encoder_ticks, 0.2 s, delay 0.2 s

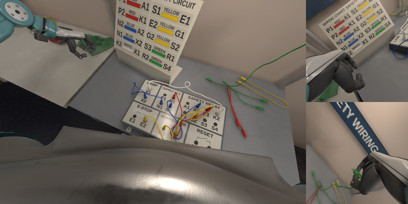R joints 114 65 -72 109 69 -97 44, 500 -371 1233, 8 -15 -99, 98 -18 11, 1, tips 18 35 106, 18 57 108, 7 44 63. L joints 69 75 -60 94 101 -59 -14, 500 375 1008, -8 -15 -99, -86 50 0, 9, tips 18 -30 106, 18 -65 108, 6 -43 74. Torso joints 320. Base. Camera 125 9 1354, 44 6 -90, 14 -99 0
3349,2791,1224,3283,2836,942,2553,1,18,35,106,18,57,108,7,44,63,2836,2900,1360,3120,3202,1374,1887,9,18,-30,106,18,-65,108,6,-43,74,320,0,0,2048

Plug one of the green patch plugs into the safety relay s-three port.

3456,2727,1259,3227,2843,908,2397,0,19,42,103,19,51,104,7,44,63,2835,2899,1359,3119,3203,1375,1886,9,18,-29,106,17,-65,108,6,-44,74,320,0,0,2048
